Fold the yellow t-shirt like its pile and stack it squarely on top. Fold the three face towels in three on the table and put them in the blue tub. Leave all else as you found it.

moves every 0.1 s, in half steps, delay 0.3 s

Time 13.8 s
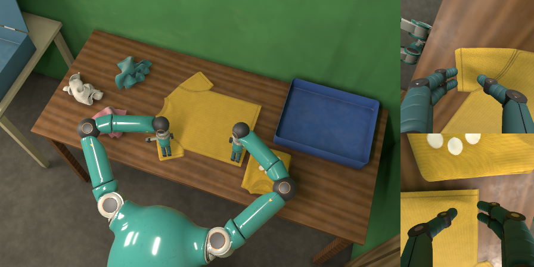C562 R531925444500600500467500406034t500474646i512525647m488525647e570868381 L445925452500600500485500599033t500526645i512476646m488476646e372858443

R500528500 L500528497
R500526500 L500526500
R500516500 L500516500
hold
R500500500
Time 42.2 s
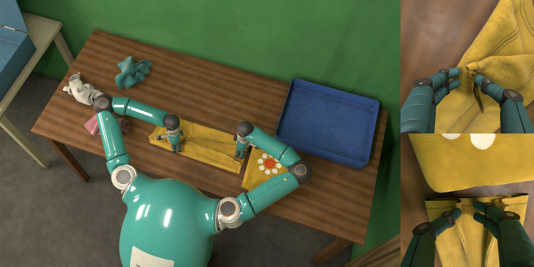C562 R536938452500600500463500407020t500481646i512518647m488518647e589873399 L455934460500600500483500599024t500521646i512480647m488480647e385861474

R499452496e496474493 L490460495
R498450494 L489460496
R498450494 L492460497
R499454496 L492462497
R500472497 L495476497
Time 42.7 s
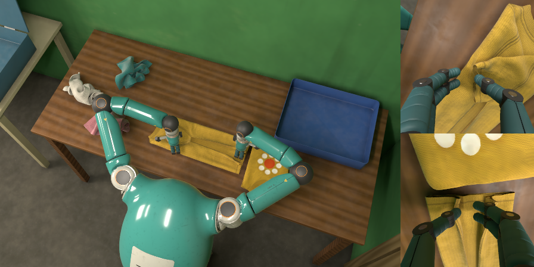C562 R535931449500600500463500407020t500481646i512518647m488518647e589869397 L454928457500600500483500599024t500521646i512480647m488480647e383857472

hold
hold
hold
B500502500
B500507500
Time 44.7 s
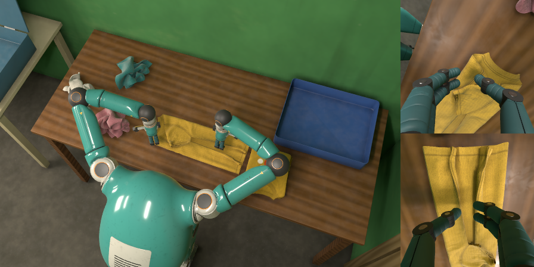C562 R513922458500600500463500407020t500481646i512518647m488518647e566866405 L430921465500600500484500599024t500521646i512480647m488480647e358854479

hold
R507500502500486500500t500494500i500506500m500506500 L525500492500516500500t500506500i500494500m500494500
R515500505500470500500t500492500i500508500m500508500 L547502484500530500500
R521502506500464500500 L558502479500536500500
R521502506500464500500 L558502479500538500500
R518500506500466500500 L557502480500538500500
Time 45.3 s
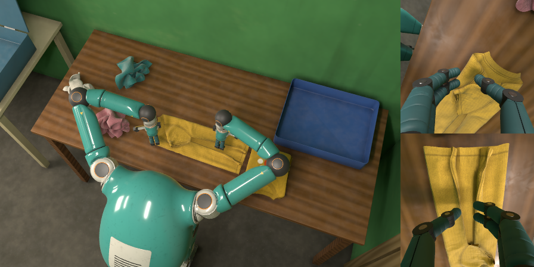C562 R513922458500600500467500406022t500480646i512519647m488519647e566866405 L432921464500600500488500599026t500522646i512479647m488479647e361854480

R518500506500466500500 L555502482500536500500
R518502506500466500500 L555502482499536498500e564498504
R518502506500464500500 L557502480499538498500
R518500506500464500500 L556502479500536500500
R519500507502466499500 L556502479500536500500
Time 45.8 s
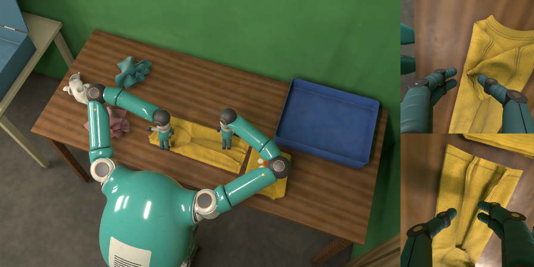C562 R519922460499600500502500400036t500473646i512526647m488526647e567869403 L449921459499600500525500597036t500527646i512474647m488474647e382854484

R519502507502466499500 L557502480500536500500
R518502506500464500500 L557502480499536498500
R520500504500464500500e502498493 L557502480499538498500
R518500506500466500500 L555502482502538499500
R518500506500466500500 L555502482502536499500
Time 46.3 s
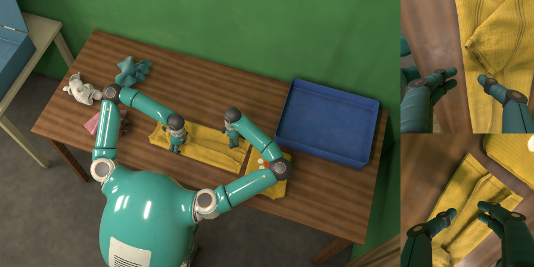C562 R523923461500600500531500405036t500473646i512526647m488526647e568870402 L463922454499600500554500584036t500527646i512474647m488474647e396855484

R518502506500466500500 L557502480500536500500
R518502506500464500500 L557502480500536500500
R518502506500464500500 L556502479499536498500e551506480
R518502506500466500500 L554502480499536498500
R518500506502466499500 L557502480502538499500
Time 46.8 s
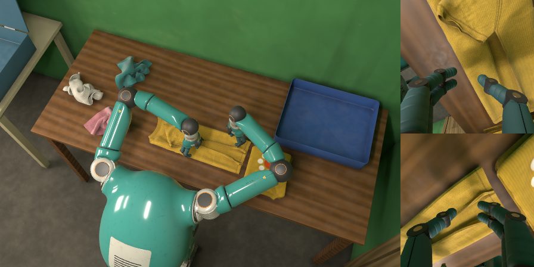C562 R528923463500600500560500420036t500473646i512526647m488526647e569870400 L478922449499600500579500561036t500527646i512474647m488474647e412858481

R519500507502464499500 L557502480502538499500
R519500507500464500500 L557502480500536500500
R518502506500466500500 L555502482500536500500
R517504504500468500500e500494494 L555502482500536500500
R513508502500480500500e500494494 L556502479499536498500
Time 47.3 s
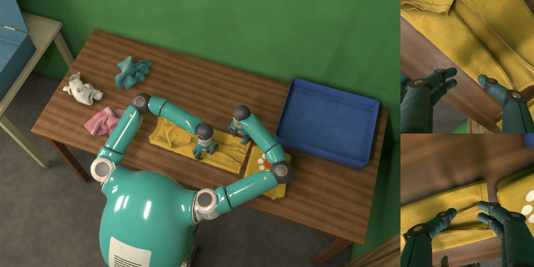C562 R534923464500600500585500447036t500473646i512526647m488526647e570872400 L495923443500600500596500527036t500527646i512474647m488474647e430862474

R504510502e502504499 L556502479499536498500
R500514500e501508502 L557502480502538499500
R500516500 L557502480502538499500
R502516499 L556502479500536500500
R502516499 L551504483500534500500
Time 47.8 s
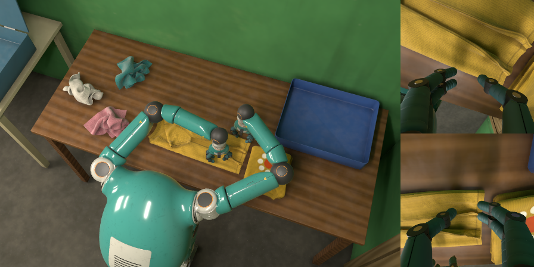C562 R537925465500600500593500463036t500473646i512526647m488526647e570872399 L508923439499600500600501497036t500527646i512474647m488474647e440865466

R500516500 L535514489500522497500
R500516500 L519524494500508497500
R500516500 L510528497
R500516500 L507528496
R500516500 L509528498
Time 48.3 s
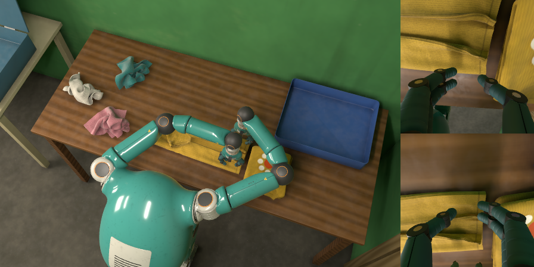C562 R537929465500600500593500463036t500473646i512526647m488526647e570874399 L522925434500600500594500466036t500527646i512474647m488474647e452870454

R500516500 L509526498
L506518498
hold
R500500500
hold
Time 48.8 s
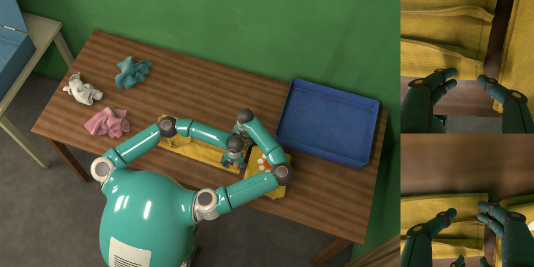C562 R537933465500600500593500463036t500473646i512526647m488526647e571875399 L525932433500600500594500467036t500527646i512474647m488474647e453873453

hold
R502508499 L500506500
R502516499 L500514500
R500520497 L500518500
R500520497 L500518500
R503518497 L500518500
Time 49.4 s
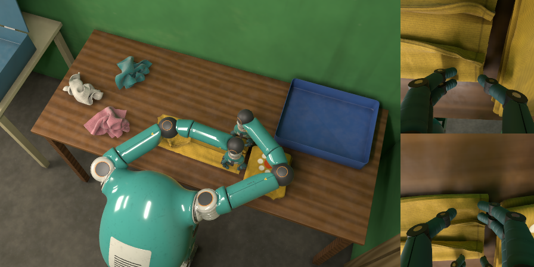C562 R537935465500600500593500463036t500473646i512526647m488526647e571875398 L525934433500600500594500467036t500527646i512474647m488474647e453874453

R503518497 L500516500
L498512501
Rm500501500 Lm500499500
Ri500501500
hold
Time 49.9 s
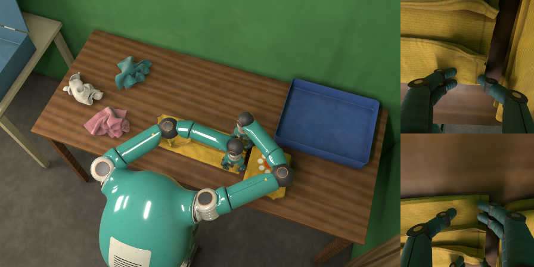C562 R537939464500600500593500463035t500473645i512525647m488525647e571877398 L525937433501600500594499467035t500527645i512474646m488475647e454876453

Rt500503500i500499500m500499500 Lt500498500i500502500m500501500
R499508498t500505499i500497500m500497500 Lt500495499i500503500m500504499
R497508500t500511497i500492498m500492498 L497512503t500489497i500508498m500509498
R496508501t500519493i500485496m500485496 L494512502t500481494i500514496m500515496
R494508502t500522491i500482494m500482494 L494510502t500478492i500518495m500517495
R494506502t500518492i500485495m500485495 L494508502t500482493i500515496m500515495
R494504502t500511496i500489497m500489497 L495506504i500512497m500511497
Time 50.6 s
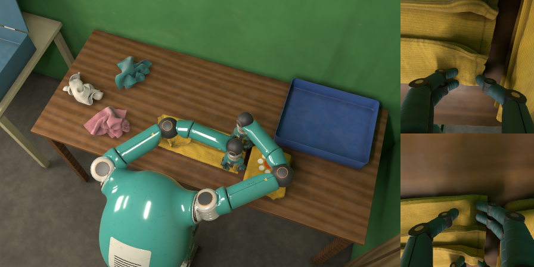C562 R537939464500600500593500463025t500479644i512521645m488521645e571877398 L524937434501600500594499467024t500521644i512479645m488480645e453876454

R496502501t500508498i500492498m500492498 L495504504t500493498i500509498
R494502502t500509497i500491498m500491498 L496504501t500494499m500507499
R494504502t500511496i500489497m500490497 L494504502t500492498i500508498m500507498
R494504502t500512495i500488496m500489496 L494506502t500490496i500509497m500508497
R493504504t500513494i500487495m500488496 L494506502t500488495i500512496m500510496
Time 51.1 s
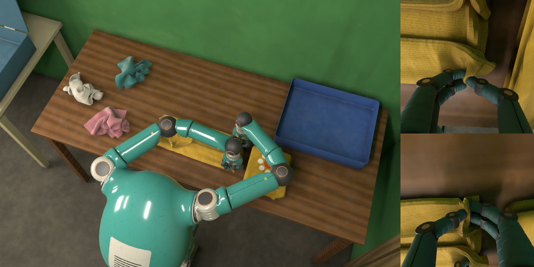C562 R536940465500600500593500463002t500492640i512511643m488511643e571877399 L523938434501600500594500467000t500507640i512490643m488492643e452876455

R493504504t500514494m500487496 L494506502
R494506502m500487495 L493506504t500487494i500513495
R494506502t500514493i500486495m500486495 L493508504t500486493m500511495
R494506502 Li500513495
Rt500515492i500485494
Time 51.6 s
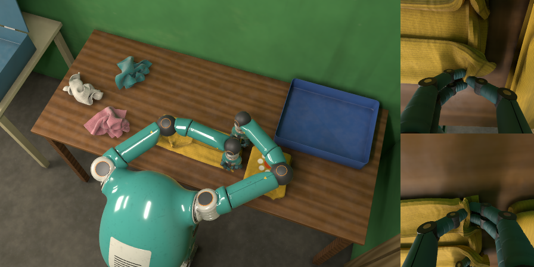C562 R535939465500600500593500463001t500492642i512511644m488511644e571877400 L522938434501600500594500467000t500507641i512491644m488494643e451876456

Rm500485494
hold
hold
Lt500486493
Ri500485494
Lm500511495
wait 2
R496490501 L496492501
R494472502 L493476504
R493458504t500516492 L493464504t500486493i500514494
R493454501e494476502 L494460502t500486493m500511495
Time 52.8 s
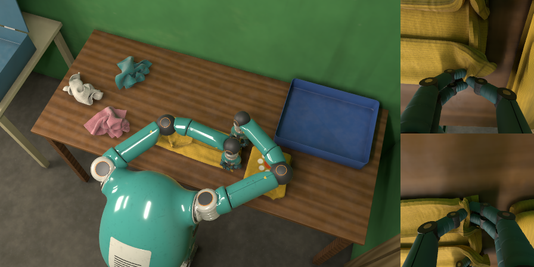C562 R534939465500600500593500463001t500492642i512510645m488510645e570877401 L521938435501600500594499467000t500507641i512491644m488494643e451876457

R493456501 L494460502
R494460502i500485493m500485493 L494464502
R497476503t500517491 L496478501t500485493m500512495
hold
Lt500485492i500515493
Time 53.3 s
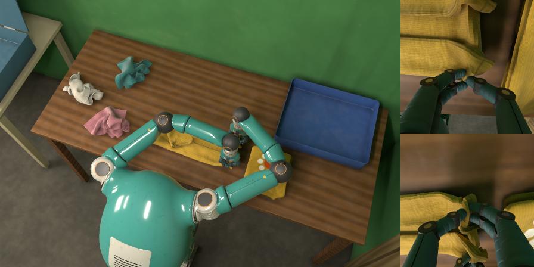C562 R532929466500600500593500463001t500492642i512510645m488510645e569873401 L520929435500600500594500467000t500506641i512491645m488495644e449871458

Lt500485491i500516493m500513494
Lt500484491
R490488503 L493486504
R474466509 L477460509
R460448515 L465442514
R456442516 L460438515
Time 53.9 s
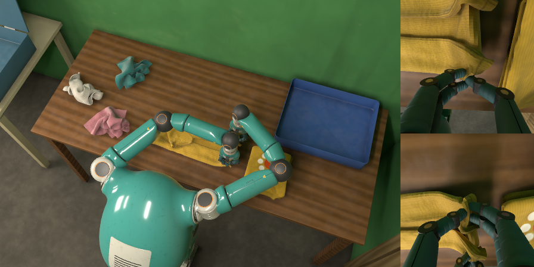C562 R532926466500600500593500463001t500492642i512510645m488509645e569872402 L519926436500600500594500467000t500505642i512491645m488496644e449869458

R455444518 L459442517
R452450517 L453446519
R447454518 L449452520
R444454521 L447454521
R441458524 L443458522
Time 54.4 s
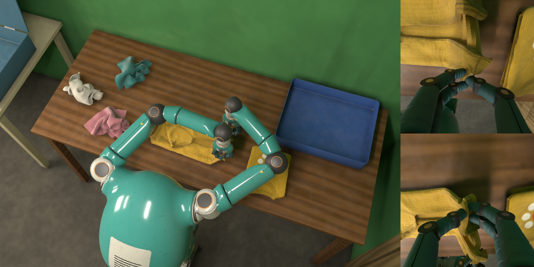C562 R522914470500600500593500463001t500492642i512510645m488509645e564868410 L510913439501600500594500467000t500505642i512491645m488496644e441862464

R436468523e455474543 L435468526
R431476524 L431474527e438482532
R428478527 L430476528
R430484528 L430484528
R427496528 L428498530
